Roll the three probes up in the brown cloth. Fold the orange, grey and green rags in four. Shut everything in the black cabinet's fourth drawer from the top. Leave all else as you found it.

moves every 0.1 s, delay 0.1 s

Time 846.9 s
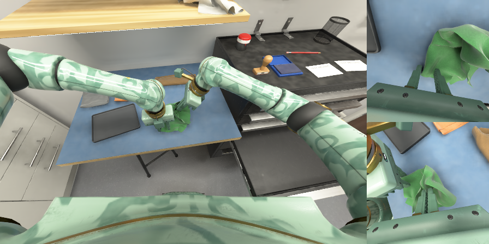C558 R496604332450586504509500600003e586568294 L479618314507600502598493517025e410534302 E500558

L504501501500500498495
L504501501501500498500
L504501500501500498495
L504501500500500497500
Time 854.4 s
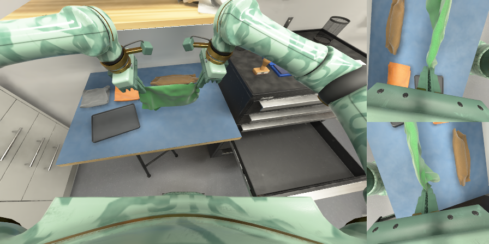C558 R516579341476595520488476596003e592545299 L463579334517595526512524404003e389526288 E500558

R502505507510500502500 L502505506510499501500
R502510502507499501500 L502509501507499501500
R502514499504498500500 L502514497504498501500
R501517498502498500500 L502517494502498500500
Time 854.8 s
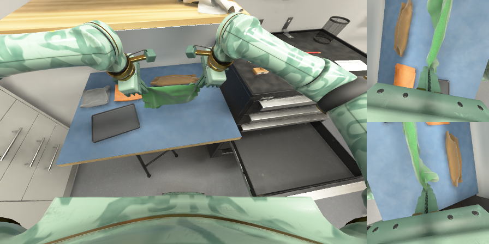C558 R517582344474591531487465593003e594550297 L464582336515591537514536408003e389529289 E500558

R501518497502498501500 L502518493502498500500
R501518495502499501500 L502519491502499500500
R501516494502500501500 L502517491502499500500
R501515493502500500500 L501515491502500500500
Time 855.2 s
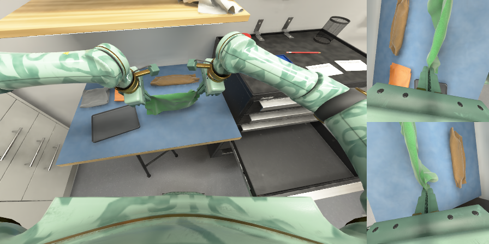C558 R518590342473590533485462591003e596556295 L465590333514590540515538409003e389533289 E500558

R501516491502500500500 L501515490502500501500
R502515489502500500500 L502515489
R503514488502500500500 L502514489502500500500
R502514487502500501500e506514490 L502514488502500500500
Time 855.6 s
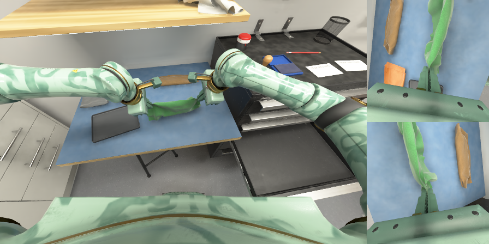C558 R519597338473589536485459590003e598561292 L466597329513590543515541410003e389537289 E500558

R502514487 L502514487502500500500
R503513487502500500500 L502513487
R503513487 L502512487502500500500
R502512486501500500500 L502512487
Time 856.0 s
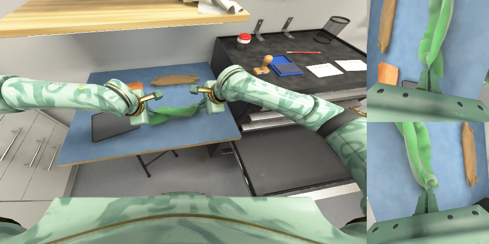C558 R520603333472588538485457589003e601566287 L467603324513588545515543411003e389541288 E500558

R502512486501500501500 L503512486501500501500
R503512486 L503511486501500501500
R503511485502500500500 L503511485502500500500e503507501
R502510485 L502511485
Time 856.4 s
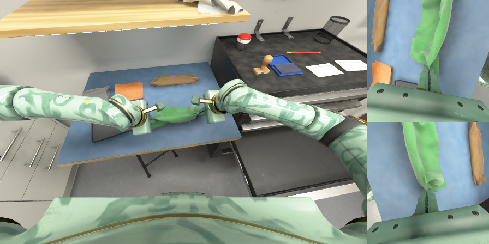C558 R521608327472587540485455588003e603569283 L468608318512587547515545412003e390545289 E500558

R502510485501500500500 L502510485501500500500
R503509485 L503509484
R503509484501500500500 L503508484501500500500
R502507487 L502507487
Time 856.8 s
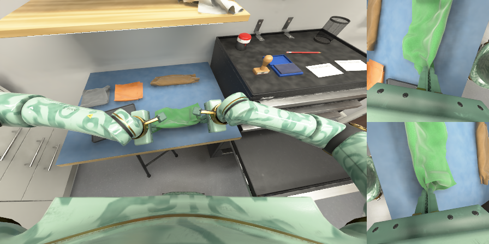C558 R522612321472587541485454588003e606572279 L469612312513587548515546413003e391549289 E500558

R501505490 L502505491501500501500
L501502495
L500501498500500500500
hold
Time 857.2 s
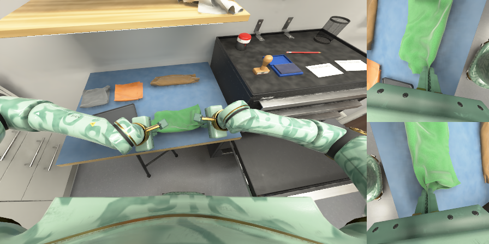C558 R522614317472586542485453587003e607574277 L469614308512586549515547413003e393552289 E500558

R500499499
R500499499501500501507 L500499500500500500507
R501499499 L500498499
R501499499500499500517 L500498498500500500510
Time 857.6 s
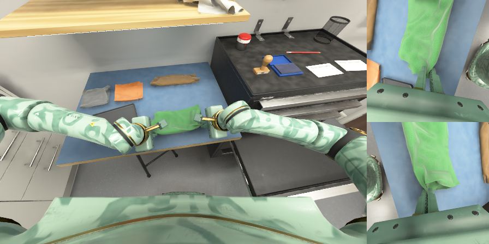C558 R522614317471586542486453587011e607574277 L469614308512586549515547413010e392552289 E500558

R501498499 L500497498
R500497498500500500505 L501496498500500500505
R500496498501500500500 L501496498
R500495499501500500503 L500496499500500500503
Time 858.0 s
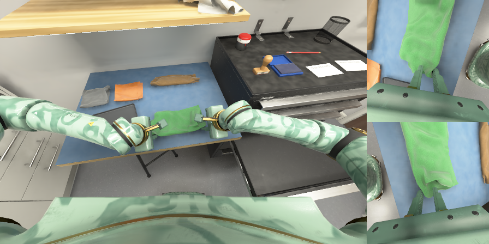C558 R522613317471586542485453587025e608573277 L470613308512586549515547413025e393551289 E500558

R501496499 L500496499
R500497499 L500497499
hold
L500499500
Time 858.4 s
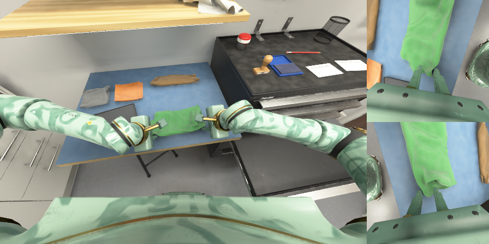C558 R522612317471586542485452587028e608573277 L470612307512586549515547413028e392551289 E500558

R500499500
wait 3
R500495501498500499500 L499495502498500500500
R500489502495501497505 L499490504495499501505
R498484504492501495500 L499485507492499502500
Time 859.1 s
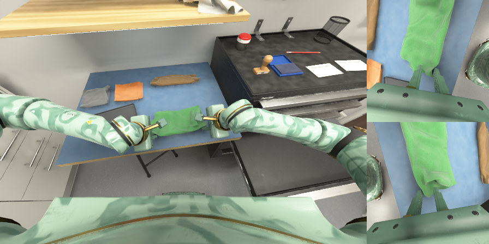C558 R522611317471586541485453587028e608572278 L469611308512587548515546413028e392550289 E500558

R497483505491501494504 L499483510490499502507
R496484506490501494500 L499483513489498502500
R496487507490502495505 L499486514489498502500
R494491507491501496500 L499489516490499501500
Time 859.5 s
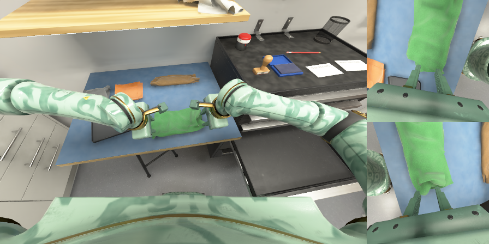C558 R521604319479593531483466592038e602565287 L469604312509593536516534407036e393541292 E500558

R492493508491500498505 L499490518491499501503
R490494509492500498500 L499492520491499502500
R489495509492500499503 L500493521492500502500
R490497508493500499500 L500496518493500501500
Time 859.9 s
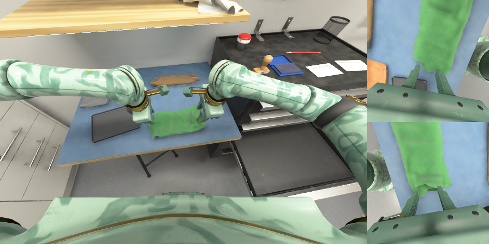C558 R518601323483597518483479596048e596560293 L469600320506597523517521404039e395536294 E500558

R493499506496500499500 L500498513495499501500
L500499507
R499499500 L500499502500500500500
R500499500500500500500
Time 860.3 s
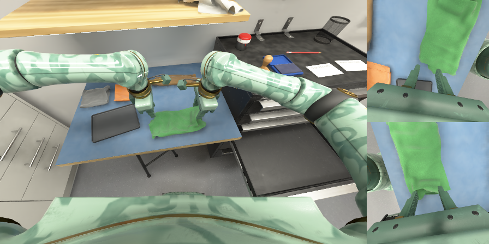C558 R515601325484598511483486598051e591558296 L469599326505599515517514402039e398535296 E500558

hold
hold
R501501502499500500500 L501502502499500500500
R503503506499500499497 L502504505498500500500
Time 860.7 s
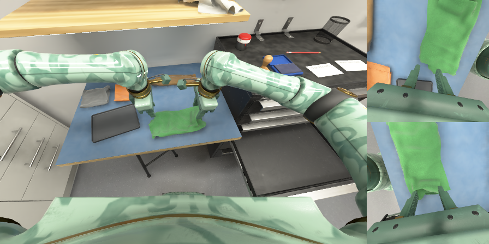C558 R515600325484598511483486598051e591558296 L469599326505599515517514402039e398535295 E500558

R504505510498500498500 L502508509496500500500
R504507511497501497497 L502510510495500500500
R504508511497501497500 L503511510495500500500
R503509510497500497500 L503512508495500500500
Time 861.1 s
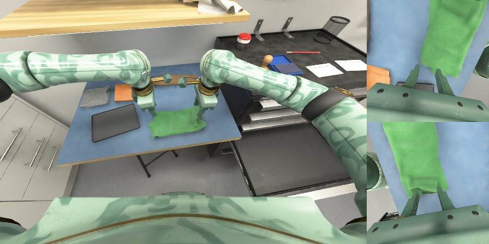C558 R516603329487599508483490598045e589558297 L469602329505599510517509402039e401537297 E500558

R503509509498500498500 L502513507496500501500
R501510507498500498500 L501514505496500501500
R500512505499500497500 L501514504496500500500
R500514505499501497497 L501515504497500500500
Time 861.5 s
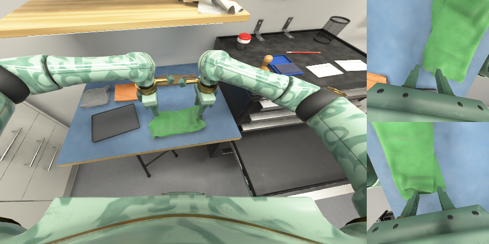C558 R517607333490599503483495598045e586559298 L470608332504600502517502401039e405540299 E500558

R500515503500501498500 L501515502498500500500
R501515501500500499500 L501514501498500501500
R501512500 L500511500
R500509500e497508497 L500507500
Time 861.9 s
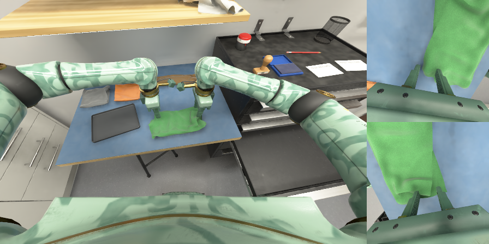C558 R518613335494600502483497599042e584562298 L471615333504600498517497402039e408544300 E500558

Re498506498
R500501499 L500500499
hold
hold
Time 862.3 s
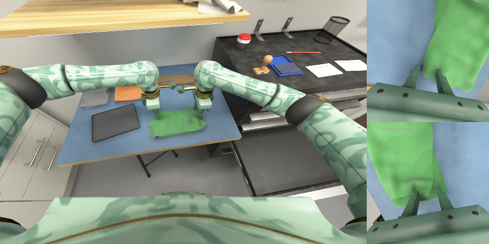C558 R518616335494600503483496598042e583564297 L471617334503600498517497402039e408546300 E500558

hold
R500499499500500499500
hold
L500501499
L500502499
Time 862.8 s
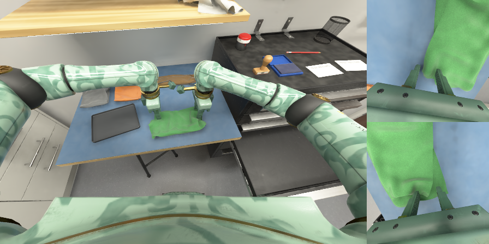C558 R518616335494600503483497598042e583564297 L471617334503600498517497402039e408546300 E500558

L500502500
L500502500
L500502499
R500500500
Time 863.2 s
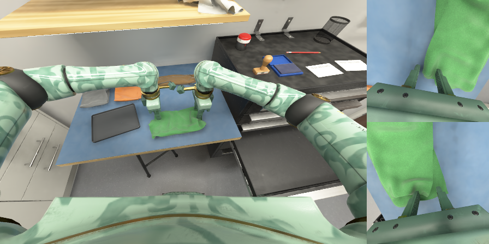C558 R518616335494600503483497598042e583564297 L471617334503600498517497402040e408546300 E500558

L500502500
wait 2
L500502499501500500495
L500502499501500499500
L500502498500500499495
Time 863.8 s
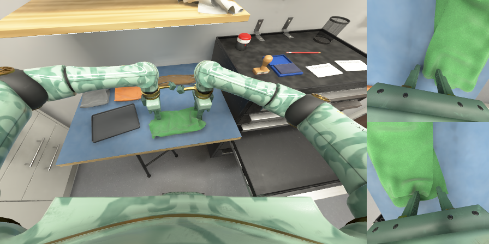C558 R518616335494600503483497598042e583564297 L471618333503600498517497402035e408546300 E500558

L500501497
L500502497500500500495
L500502497
L500501497500500500495
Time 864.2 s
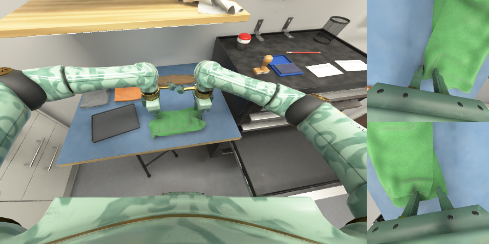C558 R518616335494600502483497598042e583564297 L471617332504600497517497401025e407546299 E500558

L500502496
L500502496500500500496
L500502496499500500500
L500502497499500500497
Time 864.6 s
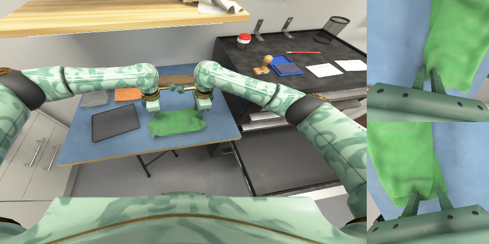C558 R518616335494600503483497598042e583564297 L471617331504600497517497402015e407546299 E500558

L500501496
L500502497499500500494
L501502496499500500494
L501502496500500500495
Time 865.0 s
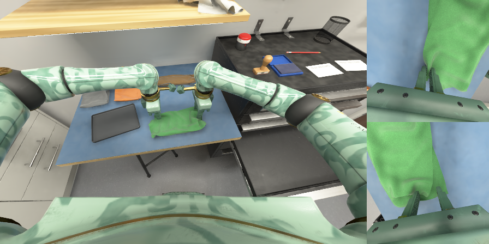C558 R518616335494600502483497598042e583564297 L471617330504600496517495402009e407546299 E500558

L500502496500500500495
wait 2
L500501498
L500502498
hold
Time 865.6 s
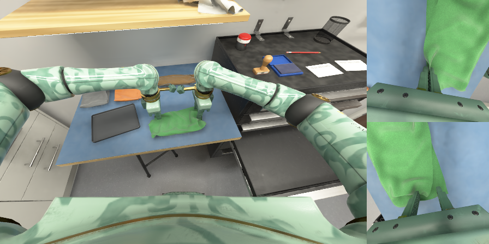C558 R518616335494600503483497598042e583564297 L471617330504600496517495402003e407546299 E500558

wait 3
R499499498500500500494
R499499496500500501488
R499500496
R500500496500500500494
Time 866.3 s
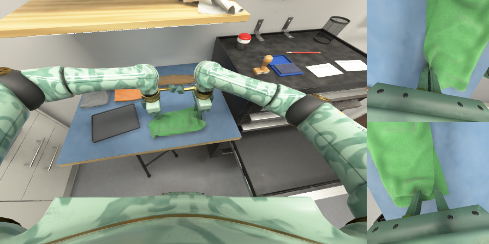C558 R517616334494600503483496598030e583564297 L471617330504600496517495402003e407546299 E500558

R501500496
R501500496500500500494
R501500496
R501500496500500500494
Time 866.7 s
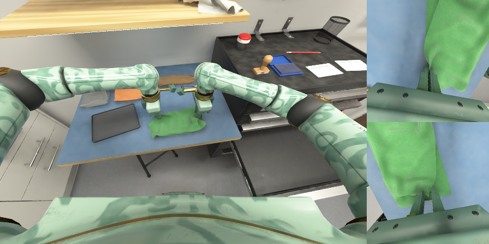C558 R518616332494600503483496598018e584564297 L471617330504600496517495402003e407546299 E500558

R501500496
R500500496500500500494
R500499496500500500494
R500499497500500500495
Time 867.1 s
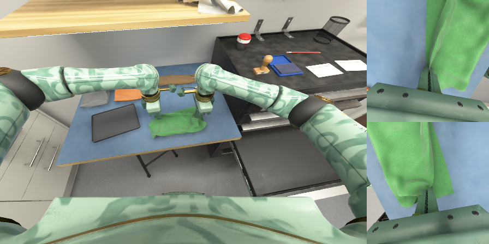C558 R518616331494600503483496598003e585564296 L471617330504600496517495402003e407546299 E500558

R501500498
hold
R500500499
hold
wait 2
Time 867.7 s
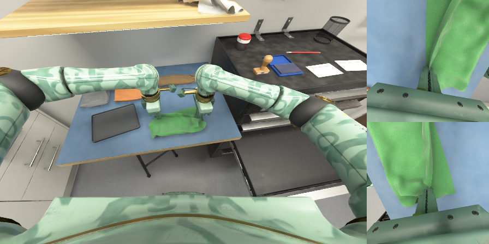C558 R518616330494600503483496598002e586564296 L471617330504600496517495402003e407546299 E500558

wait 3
R501496500500500501500 L499497498501499499500
R502491501499500502500 L499492497502499498500
R504486502499500503500 L498485497504500497500
R505483502500499503500 L498480496504500496500
R504481501500499503500 L497479495504500497500
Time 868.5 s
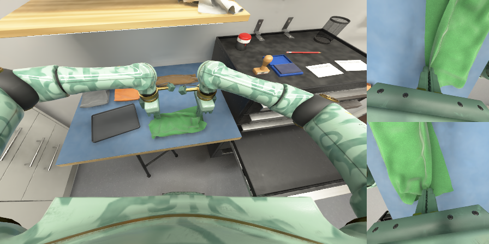C558 R519613331491600502483497599002e587563296 L471614329507600499517498402003e404545298 E500558

R504480500500500503500 L497479493503500498500
R504481498501500502500 L497480491503500498500
R505481496501500502500 L496480490503500498500
R505481496501500501500 L496481489503500498500
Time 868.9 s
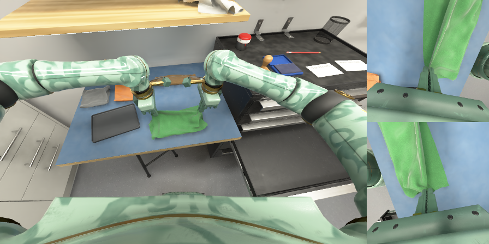C558 R520605331487599503483495598002e591559296 L470605326511599505517503402003e398540295 E500558

R504481495501500501500 L496481489502500498500
R504481495501500501500 L496481489502500498500
R503481495501500501500 L496480490502500499500
R503480495501500501500 L496479490502500499500
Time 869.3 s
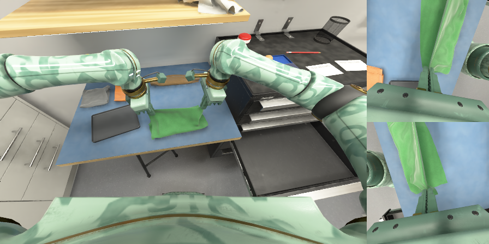C558 R521597328483599504482493598002e595555296 L469597321515599509518506402003e393536292 E500558

R504481494502500501500 L495480490502500499500
R504480494502500501500 L495480490502500500500
R504480494502500501500e505491499 L495480490502500500500
R504480494 L496480490502500500500
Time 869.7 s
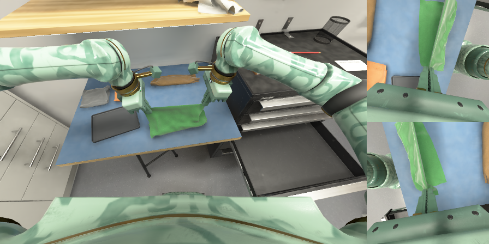C558 R521588326480598506482490598002e597550296 L468589317517598512518509402003e390532290 E500558

R504480494502501500500 L496479490502500500500
R505479495502501500500 L495479491502500500500
R505479495502500500500 L496479492502500500500
R504478496503500500500 L496479493502500501500
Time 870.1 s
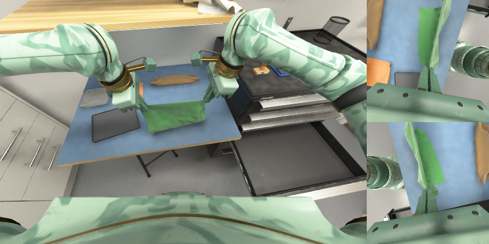C558 R521580323477597508483488598002e599546295 L468580314519597516518512402003e387527287 E500558

R504478497503500500500 L496478494503500501500
R504479497503500500500 L496478495503500501500
R504478497503500500500 L496478495503500501500
R504478497504501500500 L496478495503500501500
